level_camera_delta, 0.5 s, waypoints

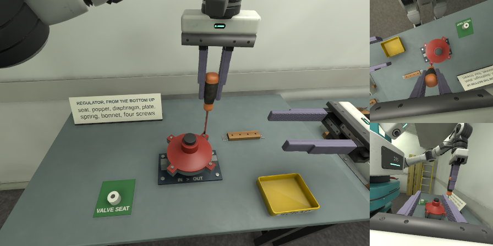R 201 250 224, -100 0 0, 0 0 100, 70. L 61 233 327, 0 100 0, -100 0 10, 29. Base. Head 0 46. Camera 489, 0 72 70, 100 0 0

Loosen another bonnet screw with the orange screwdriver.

R500500500500500500500 L500509499501547500471 E499500
